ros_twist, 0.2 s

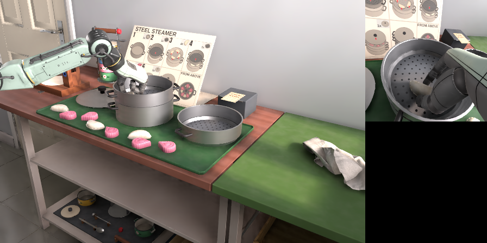R 528 -361 99, 21 27 -94, 69 -72 -6, 14, tips 20 33 149, 20 78 150, 8 54 75, -14 52 68. Camera -498 -1016 558, 83 36 -43, 40 -92 1

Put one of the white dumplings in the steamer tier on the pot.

twist: {linear: {x: 0.000, y: 0.000, z: 0.000}, angular: {x: 0.00, y: 0.00, z: 0.00}}
gripper: {position: 0.015}
thumb: {thumb_x: 0.000, thumb_y: -0.008, thumb_z: 0.000}
index: {index_x: 0.000, index_y: 0.008, index_z: 0.000}
middle: {middle_x: 0.000, middle_y: 0.000, middle_z: 0.000}
ring: {ring_x: 0.000, ring_y: 0.000, ring_z: 0.000}
